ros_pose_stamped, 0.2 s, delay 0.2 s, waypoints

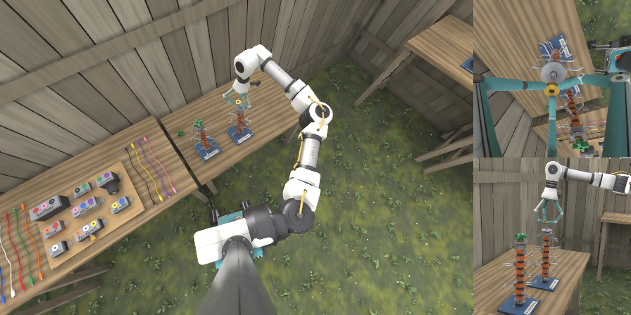R 662 -198 332, 7 9 -99, -79 61 0, 24, tips 0 -18 166, 16 9 166, -16 10 167. Base. Camera 50 -23 1164, 35 -9 -93, -27 -96 0
pose: {position: {x: 0.6616, y: -0.1977, z: 0.3324}, orientation: {x: -0.440, y: 0.896, z: 0.025, w: 0.054}}
gripper: {position: 0.0238}
thumb: {thumb_x: 0.0000, thumb_y: -0.0181, thumb_z: 0.1663}
index: {index_x: 0.0157, index_y: 0.0091, index_z: 0.1658}
middle: {middle_x: -0.0159, middle_y: 0.0098, middle_z: 0.1667}
base: {forward: 0.0000, left: 0.0000, turn_left: 0.000}

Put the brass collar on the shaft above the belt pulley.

pose: {position: {x: 0.6595, y: -0.2082, z: 0.3289}, orientation: {x: -0.440, y: 0.896, z: 0.027, w: 0.056}}
gripper: {position: 0.0093}
thumb: {thumb_x: 0.0000, thumb_y: -0.0144, thumb_z: 0.1646}
index: {index_x: 0.0101, index_y: 0.0070, index_z: 0.1637}
middle: {middle_x: -0.0098, middle_y: 0.0058, middle_z: 0.1627}
base: {forward: -0.0001, left: 0.0000, turn_left: 0.000}
